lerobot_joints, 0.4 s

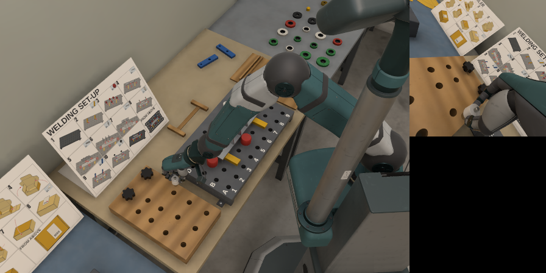R joints -74 47 112 -16 0, 196 535 924, 0 0 -100, 28 96 0, 9, tips 15 29 124, 15 64 125, 7 44 68. Torso joints 759. Base. Camera -473 476 2050, 60 -4 -80, -6 -100 0
{"j1.pos": -74.1, "j2.pos": 46.7, "j3.pos": 111.7, "j4.pos": -15.6, "j5.pos": 0.2, "grip.pos": 10, "thumb_x.pos": 15.4, "thumb_y.pos": 29.4, "thumb_z.pos": 124.2, "index_x.pos": 15.5, "index_y.pos": 63.8, "index_z.pos": 125.3, "middle_x.pos": 6.7, "middle_y.pos": 43.7, "middle_z.pos": 68.3, "t1.pos": 758.7, "forward.pos": 0.0, "left.pos": 0.0, "turn_left.pos": 0.0}

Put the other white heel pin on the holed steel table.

{"j1.pos": -64.0, "j2.pos": 45.1, "j3.pos": 113.7, "j4.pos": -16.4, "j5.pos": 0.0, "grip.pos": 0, "thumb_x.pos": 16.3, "thumb_y.pos": 42.1, "thumb_z.pos": 120.9, "index_x.pos": 17.2, "index_y.pos": 51.5, "index_z.pos": 121.7, "middle_x.pos": 6.8, "middle_y.pos": 43.7, "middle_z.pos": 64.5, "t1.pos": 758.7, "forward.pos": 0.2, "left.pos": 0.0, "turn_left.pos": 0.0}
